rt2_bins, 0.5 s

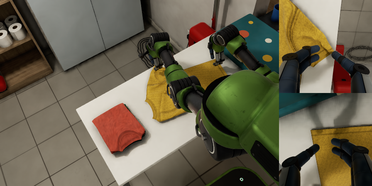R 597 -225 50, 0 0 -100, -98 21 0, 26, tips 0 -22 146, 12 21 146, -12 21 146. L 753 38 48, -1 1 -100, 100 -4 -1, 26, tips 0 22 145, 12 -21 146, -12 -21 146. Base. Camera -92 488 1136, 55 -22 -81, -51 -85 -12

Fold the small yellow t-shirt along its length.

0 134 126 127 128 128 128 202 128 128 128 128 128 128 128 128 128 134 127 127 127 127 127 201 128 128 128 128 128 128 128 128 128 128 128 128
